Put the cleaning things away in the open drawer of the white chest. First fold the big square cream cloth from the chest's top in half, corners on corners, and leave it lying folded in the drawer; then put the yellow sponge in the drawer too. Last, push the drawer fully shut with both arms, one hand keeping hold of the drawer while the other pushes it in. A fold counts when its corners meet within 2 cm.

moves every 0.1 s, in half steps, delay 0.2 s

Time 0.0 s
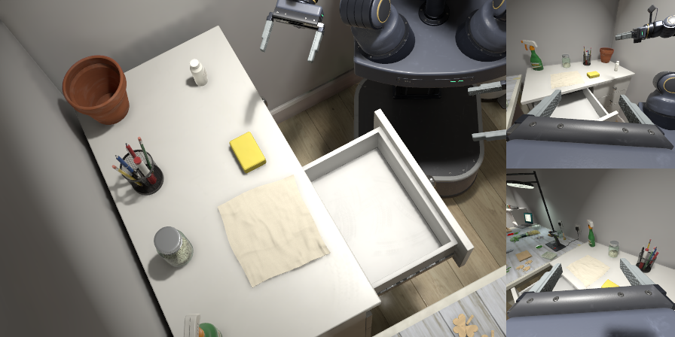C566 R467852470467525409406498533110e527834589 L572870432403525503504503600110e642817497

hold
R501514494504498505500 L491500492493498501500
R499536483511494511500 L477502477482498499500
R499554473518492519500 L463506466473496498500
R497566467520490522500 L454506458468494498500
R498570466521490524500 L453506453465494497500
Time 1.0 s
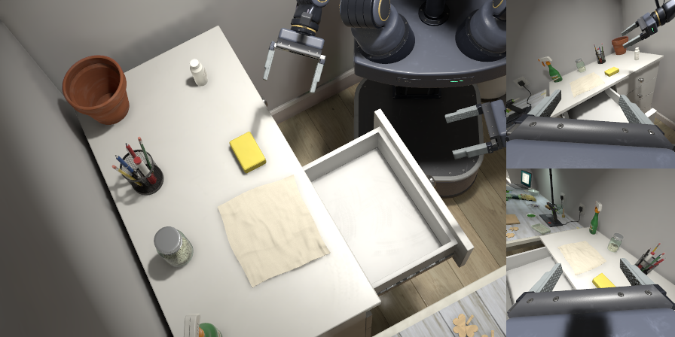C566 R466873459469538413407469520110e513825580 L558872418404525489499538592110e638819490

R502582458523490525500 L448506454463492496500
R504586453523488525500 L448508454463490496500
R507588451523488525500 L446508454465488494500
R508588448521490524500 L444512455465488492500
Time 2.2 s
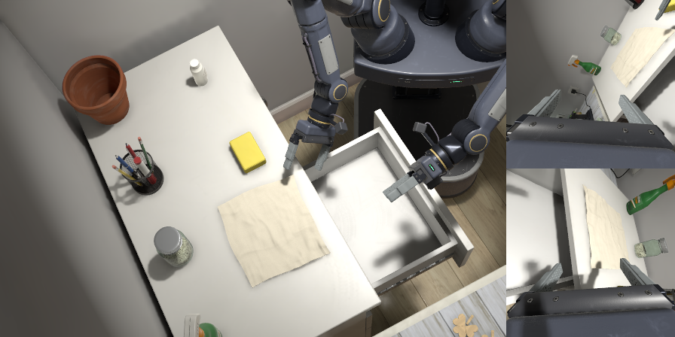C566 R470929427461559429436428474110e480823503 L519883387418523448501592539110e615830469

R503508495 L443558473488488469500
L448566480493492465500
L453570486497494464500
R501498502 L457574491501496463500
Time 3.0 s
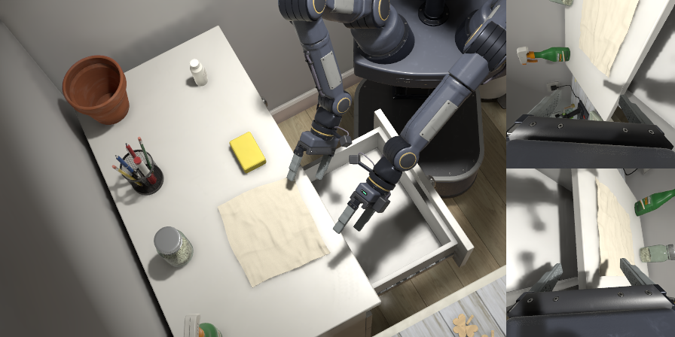C566 R470935423460560431440426470110e479828492 L496914378443554438545584531110e583846463

L477564516512508470500
L484552512510506477500
L487542510508506481500
L493526508506504488500
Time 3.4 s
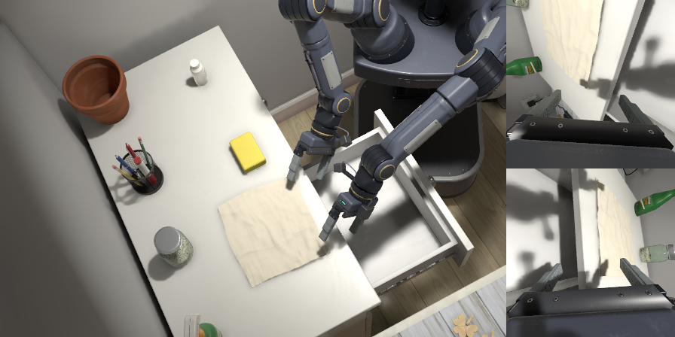C566 R470935423460560431440426470110e479828493 L491929380454571447565568535110e579862456

hold
hold
hold
hold
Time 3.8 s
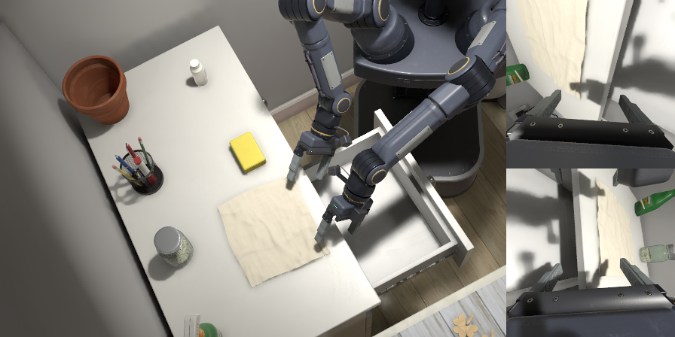C566 R470935423460560431440426470110e479828492 L489933381459576450571561536110e575870455

L501498502
hold
R502496503
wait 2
R501502502 L501502502
R494520499 L494520499
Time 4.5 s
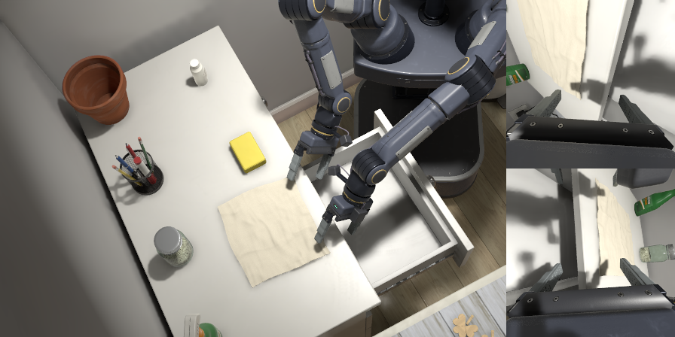C566 R470935423460560431440426470110e480828493 L489933381459576450570561536110e575870455

R485538497 L488538497
R485540497 L486540496
R492530499 L493528498
R498520501 L500520500
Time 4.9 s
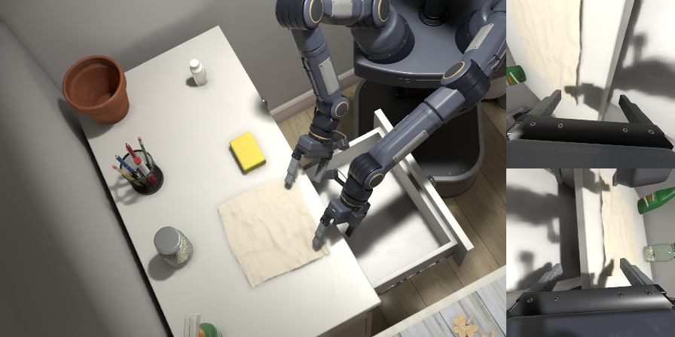C566 R468941423460560431440426470110e477831489 L487939380459576450570561536110e573874455

R501514502 L501516502
R501506502
L502504503
hold
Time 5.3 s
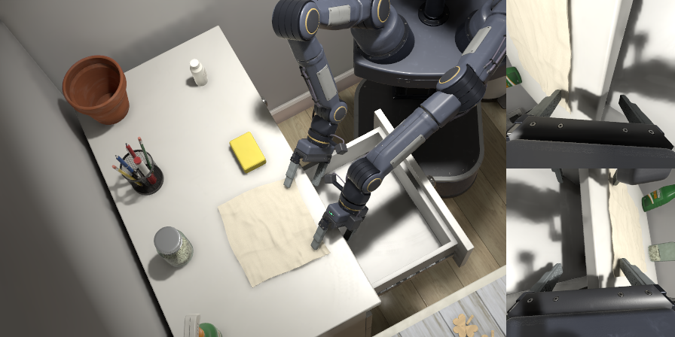C566 R467945422460560431440425470110e475836485 L486943380458576450570562535110e571879455

hold
R512504506 L516502510
R523506510 L528502516
R530506515 L538502519
R532504518 L539502520
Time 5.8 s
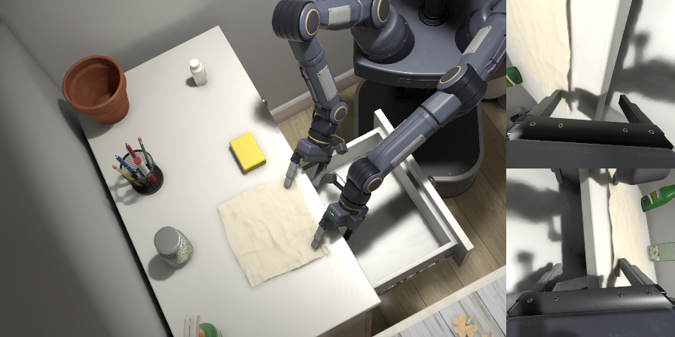C566 R468945423459559431441425471110e475837484 L487944380458575450570562535110e572878455

R533504520 L540502522e522456503
R532504518 L540502522e519458505
R532504518 L540502522
R534504517 L540502519
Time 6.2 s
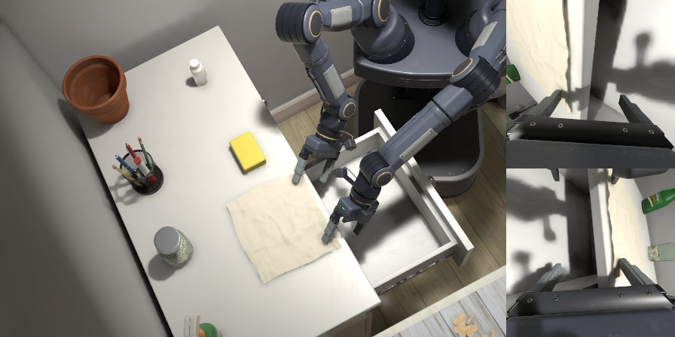C566 R473945425459559430441425471110e477837483 L494944384458575450570562535110e578868454

R531504516 L536502517
R525502516 L530500515
R516492510502502499500 L517488509501502502500
R504478502501502502500 L501478502501506507500
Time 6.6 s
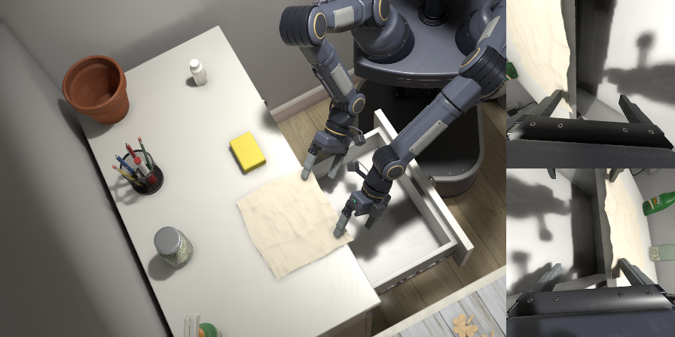C566 R479945428459559430441425471110e479837480 L502944387458575450570562535110e582859456

R492472496502506506500 L492474493501508514500
R489476496503508510500 L488482491502512522500
R487480493502510516500 L484486490501514527500
R484482492502512516500 L483486488501516530500
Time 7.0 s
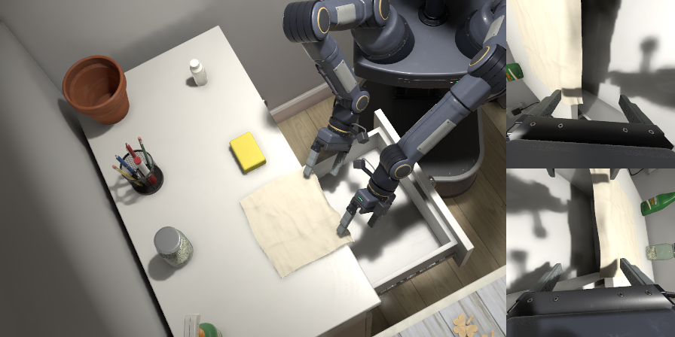C566 R480941429455559433442423472110e482833482 L502940387450572453566567532110e590859452

R484482492501512514500 L483484488499516528500
R487484493501510514500 L486486488500514526500
R490488497501508512500 L489488493500510520500
R493490498501506507500 L495490494500508516500
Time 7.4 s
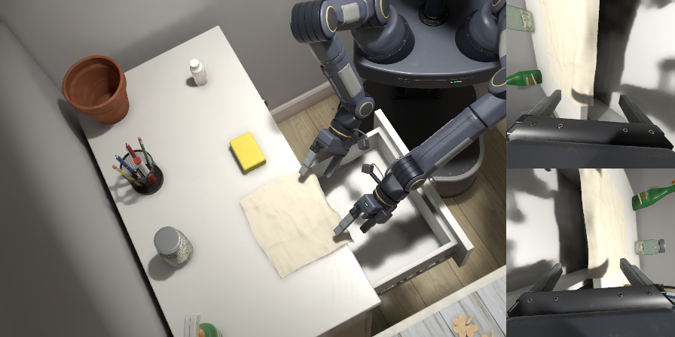C566 R477938427444554437448418475110e486833480 L498938385433562459556579526110e600869445

R497492500501504504500 L496494498500504510500
hold
L501498504
hold
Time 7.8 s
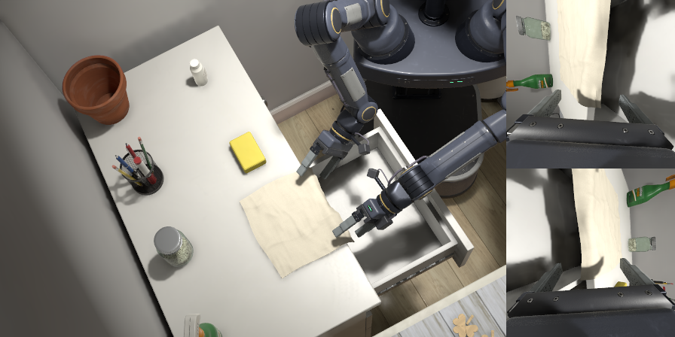C566 R475936426438551440453415476110e488833479 L496936383424553463548585524110e606881441

R501498502500500500460 L502498503500500500460
R501498502500500500460 L501498502500500500460
R501498502498500501460 L501498502500500500460
R501498502498500501460 L502498503500500500460
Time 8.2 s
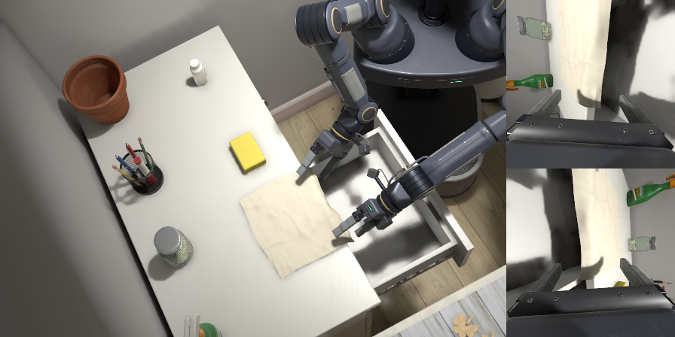C566 R475936426438551441453415476110e488833479 L496936383424553463547585524110e607881441

R502500503500500500460 L502498503500500500460
R502498503500500500460 L501498502500500500460
R501498502500500500460 L501498502500500500460
R501498502500500500460 L501498504500500500460
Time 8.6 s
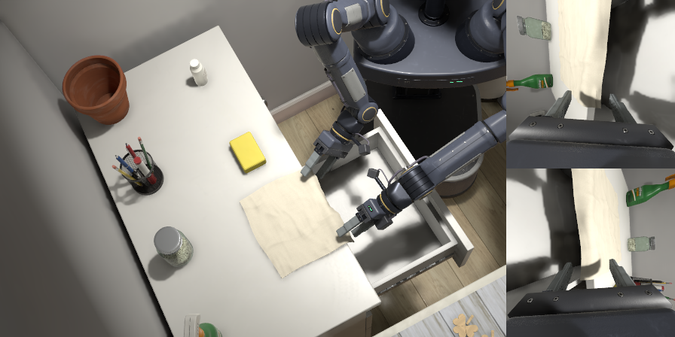C566 R475936426438551440453415476063e488833479 L497936383424553464548585524064e607881441

R501498502500500500466 L502498503498500501465
hold
L501498502500500500500
hold
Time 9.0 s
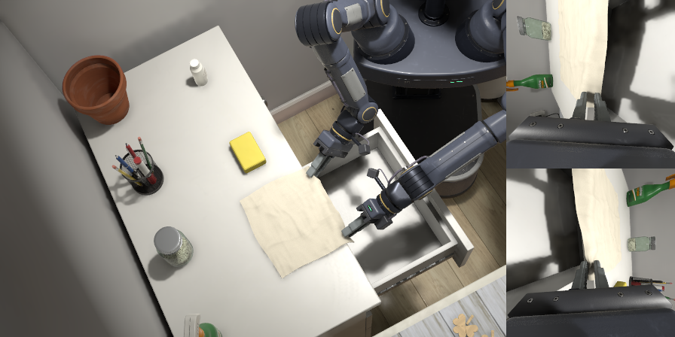C566 R475936426438551440453415476005e488833479 L496936383423553463547585524006e607881441

hold
hold
hold
hold
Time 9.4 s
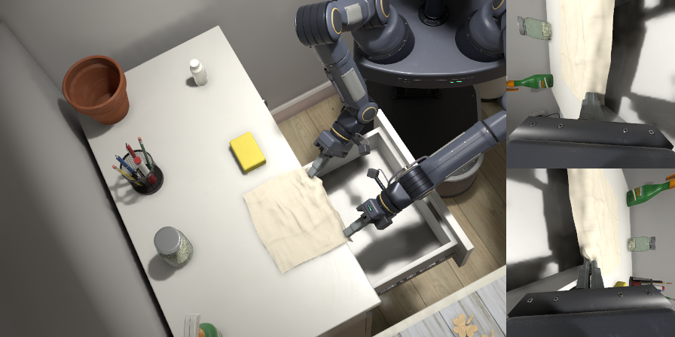C566 R475936426438551440453415476002e488833479 L496936383424553464547585524000e607881441

hold
hold
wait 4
L504496505
hold
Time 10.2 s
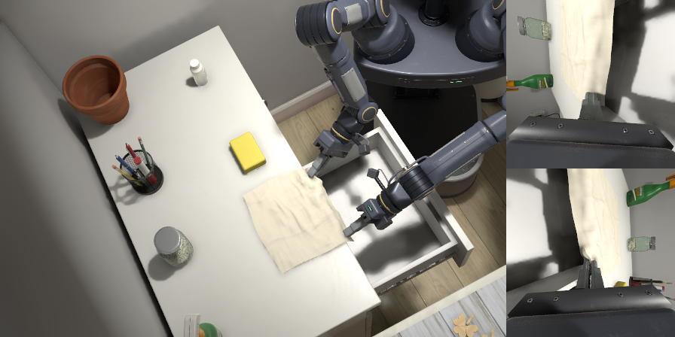C566 R475936426438551440453415476002e488833479 L496936383424553464547585524000e607881441

hold
hold
L509496505496500508540
L516496510492500516540
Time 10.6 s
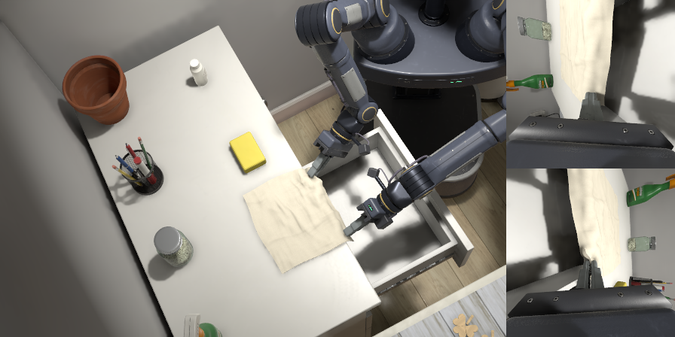C566 R475936426438551440453415476002e488833479 L497936383424553464547585524000e607880441

L519500511488500520540
L514506512487500523540
L509512508490500520540
L505516506492500519540
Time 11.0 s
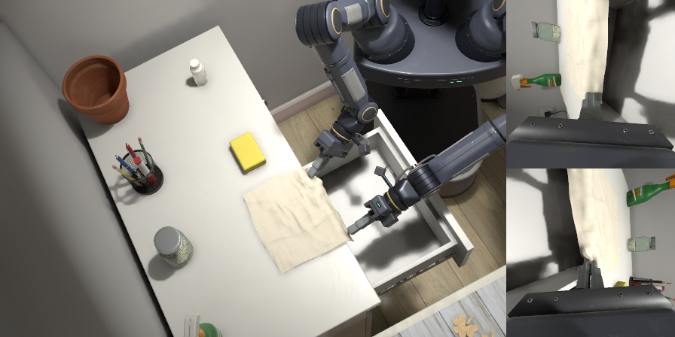C566 R475936426438551440453415476002e488833479 L499936385418541460537591518003e612881441

Re500504497 L501512504492502516535e525574496
L502508503493500511500e522570498
L503504500e514540502
Le500514500
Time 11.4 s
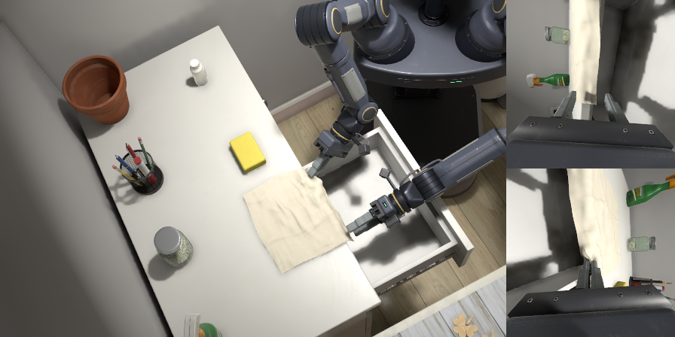C566 R475936426438551440453415476002e488833479 L500939385413528459525596512060e617892440

Le500506500
Le500506500
Le500504500
Le500504500
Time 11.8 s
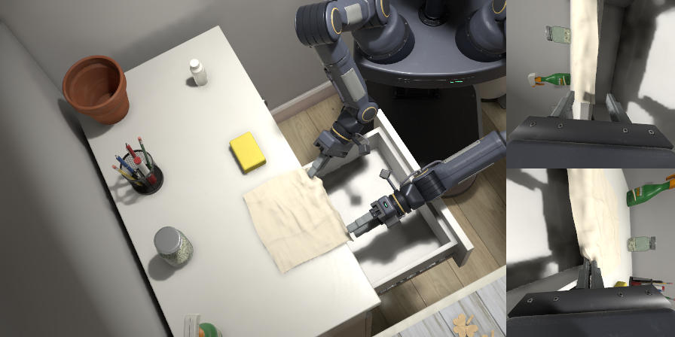C566 R475936426438551441453415476002e488833479 L500940385413526458524596511060e619897440

Le500506500
L498498501
L488496494
L476494486
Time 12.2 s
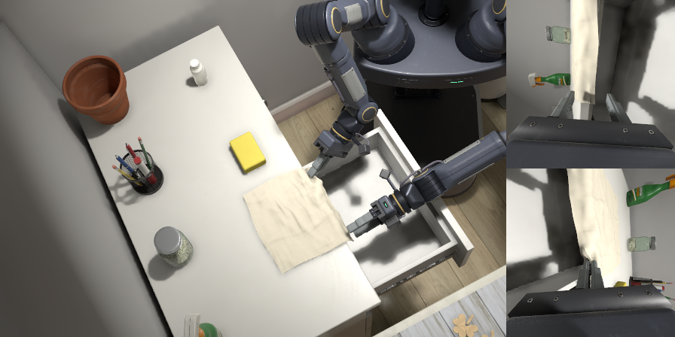C566 R475936426438551440453415476002e488833479 L500940385413526458524596512060e619897440

L472496484
L476492486
L487486493
L496480498
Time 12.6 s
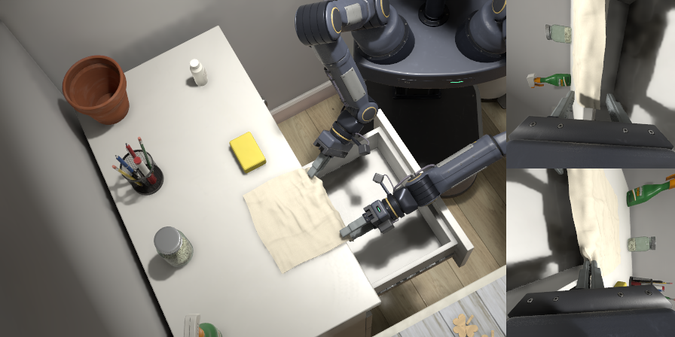C566 R475936426438551441453415476002e488833479 L495939382413527458524596512060e615902440

L504478502
L509478505
L511478507
L509478508
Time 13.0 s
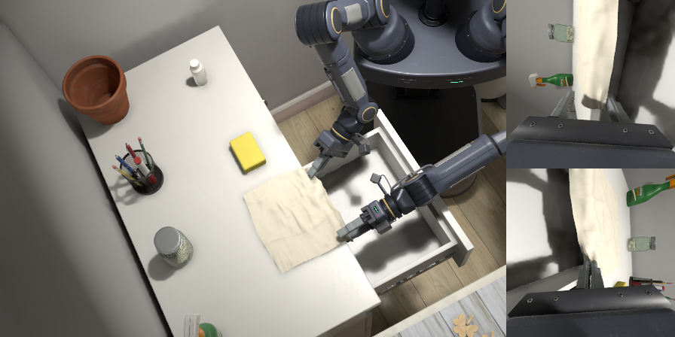C566 R475936426438551440453415476002e488833479 L494935381413527458524596511060e613901440

L509480508
L509482505
L505486503
L502494503501500502500
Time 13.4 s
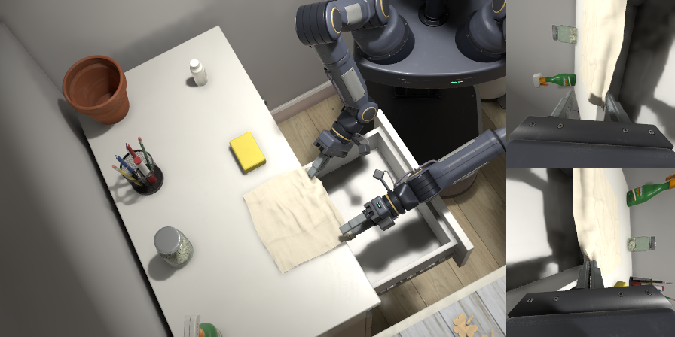C566 R475936426438551440453415476002e488833479 L496931382413526458524596511060e614894440

hold
hold
L502500503500500500460
L501502504500500500460
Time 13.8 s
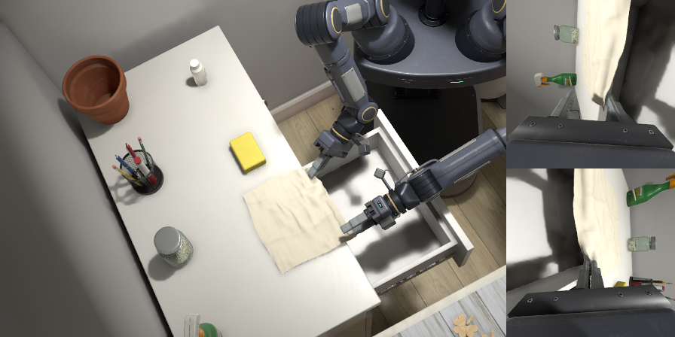C566 R475936426438551440453415476002e488833479 L496930382413526458523597512060e615893440

L501504504500500500460
L502506503
L504510502500500500460
L502510503498500501463
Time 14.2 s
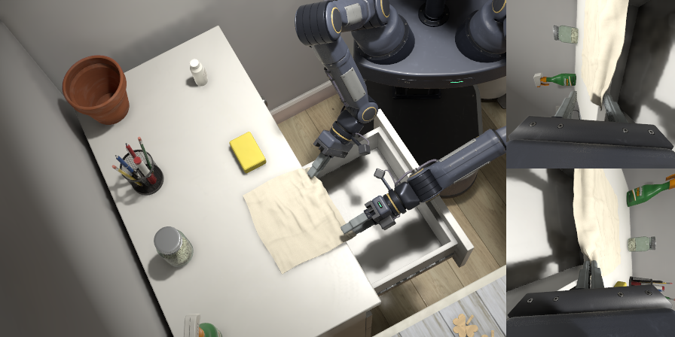C566 R475936426438551440453415476002e488833479 L496931382413526458523596512044e615894440

L501506504
L502504506
L504502505
hold
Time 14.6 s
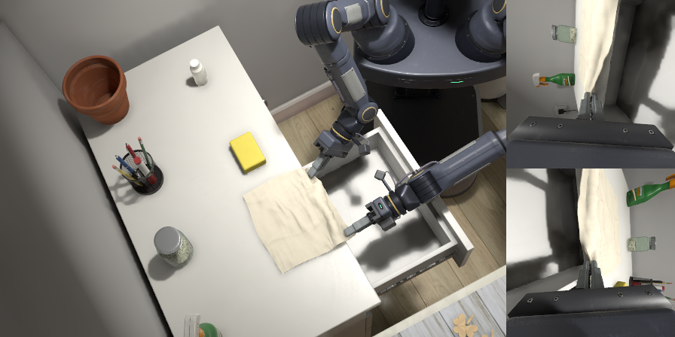C566 R475936426438551440453415476002e488833479 L496933382413526458523597512002e616896440

L501498502
hold
R504494502 L502496503500500497500
R514480504500500497500 L513480507502500493500
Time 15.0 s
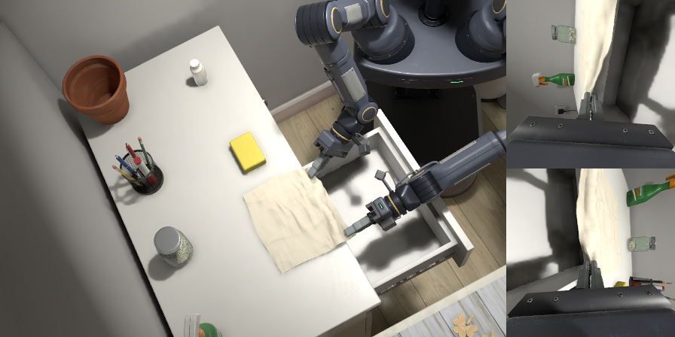C566 R475936426438551440453415476002e488833479 L497934382413526458523597512002e616897440

R527462509502500496500 L526460510505500491500
R543444512503500495500 L541446511507500487500
R553438512504500492500 L553442512509500483500
R561440513504500492500 L561442516510502477500
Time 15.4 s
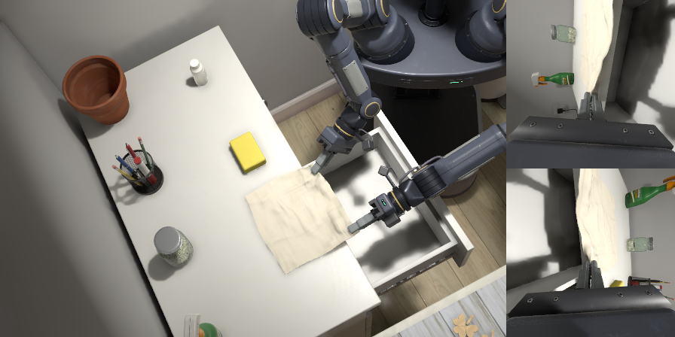C566 R479930427439553441451417475002e489830483 L500928383415531459528595514002e617887440

R566442516505500491500 L565446518513500474500e540420525
R569448517505500491500 L568450518513500474500e535430526
R572448517504500489500 L570450518515500473500e537440527
R569452517504500489500 L569456517513500474500e531450526
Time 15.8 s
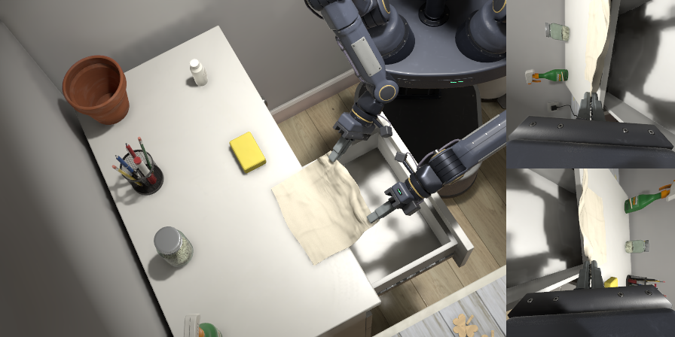C566 R492917430443559443445421473002e492821496 L514916386421548462543587522002e625867444

R564456516505500491500 L564458516511502476500
R551464513505500491500 L551466513510502480500
R537474509 L537476509507500487500
R519486505502500496500 L518486506504500492500
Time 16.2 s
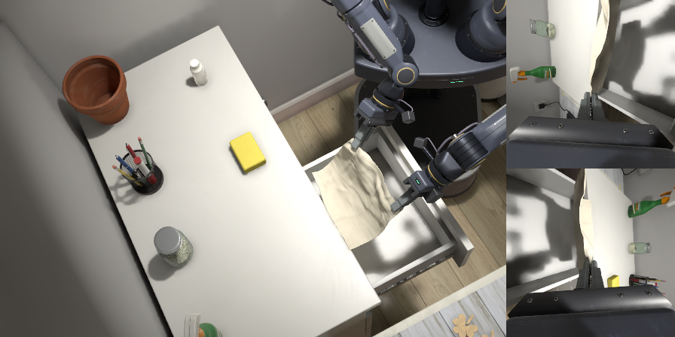C566 R507908433448565445440426470002e495817504 L528907390432565468559576529002e632855450

L505494503
hold
hold
hold
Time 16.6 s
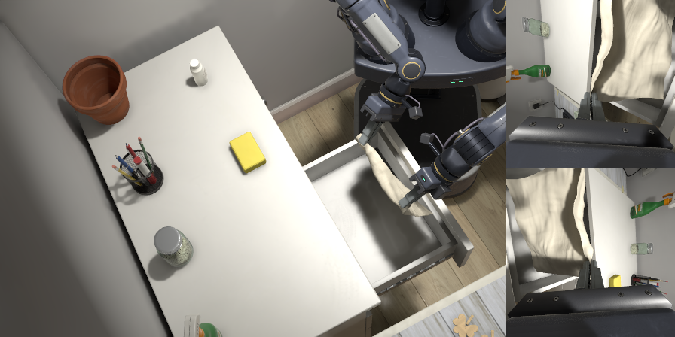C566 R510905434450567446438428469002e495816506 L532905390435569469562572531002e634852452

hold
hold
hold
hold
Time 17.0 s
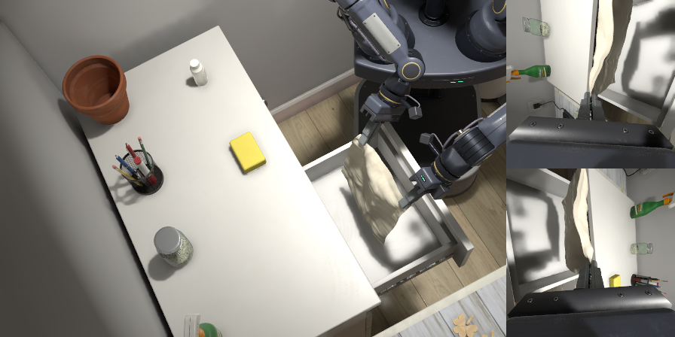C566 R510905434450567446438428469002e495816506 L532905390435569469562572531002e634852452

hold
hold
hold
hold
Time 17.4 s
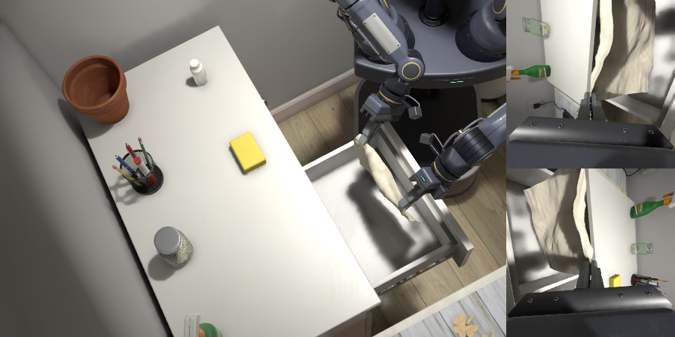C566 R510905434449567446438428469002e495816506 L532905390435569469562572531002e634852452

hold
hold
R486524496 L488524494502500499500
R474550490502500499500 L476550489
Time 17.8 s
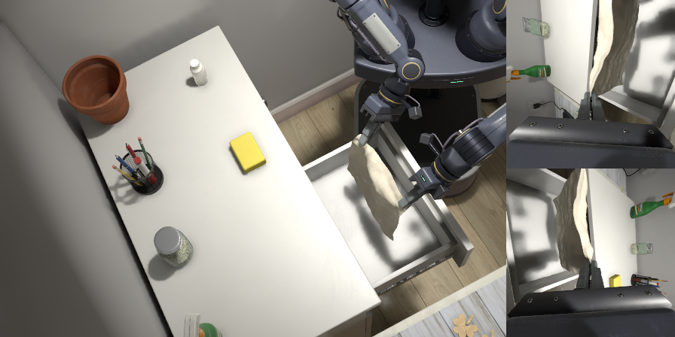C566 R510905434449567446438428469002e495816506 L532905390435569469562572531002e634852452

R470560485 L468560485500498497500
R470558485500500497500 L469556486500498497500
R470554488 L470554488500500497500
R467554488500498497500 L469554486500500497500e458534482
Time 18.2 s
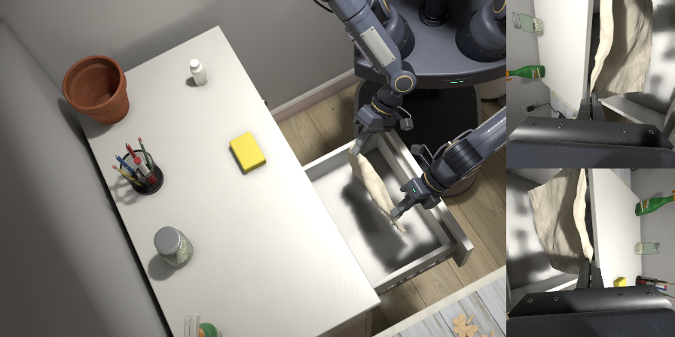C566 R505916431450568447437429468002e495818500 L526915387436571470563571532002e629858449

R465554484 L466552486e454536483
R465554484500500497500 L465552484500500497500e452542484
R465550484500500497500 L465552482e453546486
R464548483 L464550483502500499500e449550487
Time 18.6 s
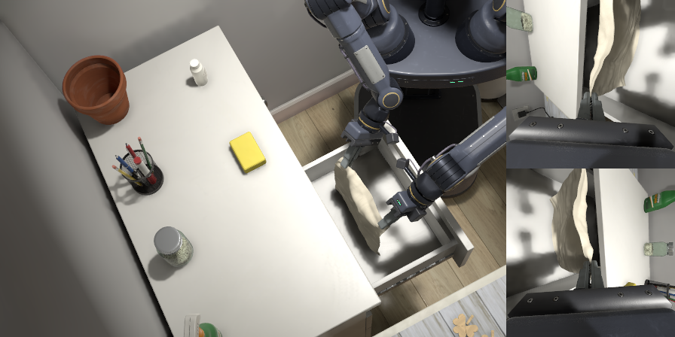C566 R497928427451569447436430468002e494823491 L518928384437572470564570532002e620865445

R462550481502500499500 L461550483
R460550481 L461550483
R458548482 L461548483
R461548483499500498500 L461546483
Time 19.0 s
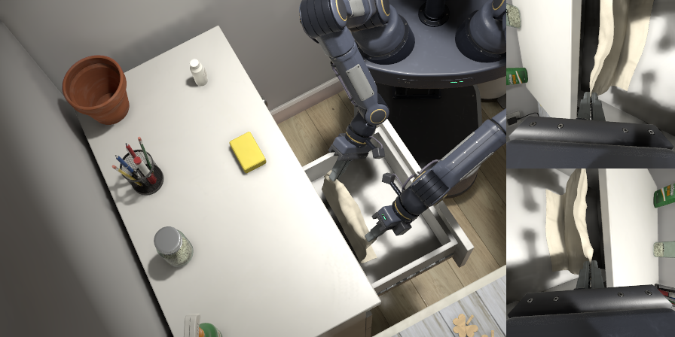C566 R489940423452570447435431467002e491829483 L510939379438573471565569533002e609876442

R468542485 L465542484499500498500
R473532488 L474534487
R485516494502500499500 L487516493
L497504500
